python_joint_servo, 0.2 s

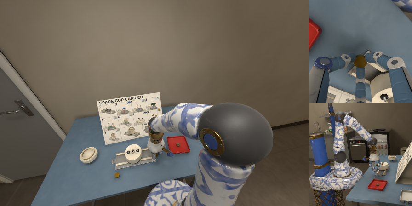R joints 22 5 40 135 -5 41 -79, 346 85 60, 0 0 -100, -18 98 0, 20, tips 0 -18 146, 15 9 146, -15 9 146. Torso joints 489. Base. Camera 26 139 678, 79 -11 -60, -14 -99 0
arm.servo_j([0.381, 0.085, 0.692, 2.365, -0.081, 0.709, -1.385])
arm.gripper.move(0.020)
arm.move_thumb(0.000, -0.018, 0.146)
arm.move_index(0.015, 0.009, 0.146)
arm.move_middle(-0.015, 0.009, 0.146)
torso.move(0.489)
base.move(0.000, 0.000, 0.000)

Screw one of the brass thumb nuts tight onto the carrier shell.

arm.servo_j([0.368, 0.096, 0.748, 2.298, -0.089, 0.771, -1.741])
arm.gripper.move(0.005)
arm.move_thumb(0.000, -0.007, 0.141)
arm.move_index(0.002, 0.000, 0.138)
arm.move_middle(-0.001, 0.001, 0.139)
